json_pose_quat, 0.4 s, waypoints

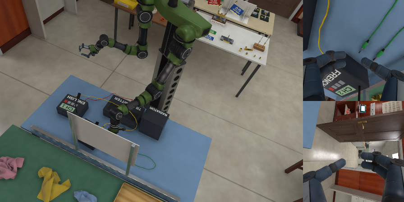R 528 -433 287, 87 -41 -26, 24 -11 96, 32, tips 0 -25 129, 12 24 131, -12 24 131. L 630 298 99, 3 -17 -98, 48 87 -14, 32, tips 0 25 130, 12 -24 131, -12 -24 131. Base. Camera 1063 1008 1631, -45 -43 -78, -81 57 16
{"right": {"position": [0.528, -0.433, 0.287], "rotation": [0.512, 0.671, 0.426, 0.326], "gripper": 0.032, "thumb": [0.000, -0.025, 0.129], "index": [0.012, 0.024, 0.131], "middle": [-0.012, 0.024, 0.131]}, "left": {"position": [0.630, 0.298, 0.099], "rotation": [0.033, 0.245, 0.966, -0.080], "gripper": 0.032, "thumb": [0.000, 0.025, 0.130], "index": [0.012, -0.024, 0.131], "middle": [-0.012, -0.024, 0.131]}, "base": [0.000, 0.000, 0.000]}

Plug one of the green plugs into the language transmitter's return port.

{"right": {"position": [0.528, -0.434, 0.287], "rotation": [0.510, 0.670, 0.432, 0.324], "index": [0.012, 0.023, 0.130], "middle": [-0.012, 0.023, 0.131]}, "left": {"position": [0.638, 0.334, 0.064], "rotation": [0.021, 0.377, 0.926, -0.031], "gripper": 0.033, "middle": [-0.012, -0.024, 0.130]}}
